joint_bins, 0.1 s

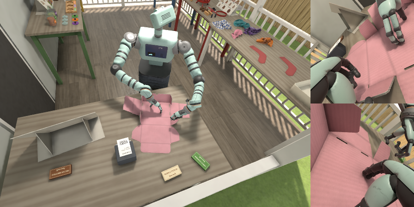R joints 78 28 -73 81 85 -52 16, 525 67 813, 1 1 -100, 40 92 2, 81, tips 13 -11 103, 17 90 104, 3 90 105. L joints 54 41 -21 67 106 -84 -25, 623 228 852, 6 -10 -99, -47 87 -12, 28, tips 13 -11 91, 13 -67 91, 5 -36 62. Torso joints 205. Base. Camera 1263 75 1839, -61 -2 -79, -12 99 7

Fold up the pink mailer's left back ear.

128 128 128 128 128 128 128 255 128 128 128 128 128 128 128 128 128 126 129 131 127 131 128 123 85 128 128 128 128 128 128 128 128 128 128 128 128 128
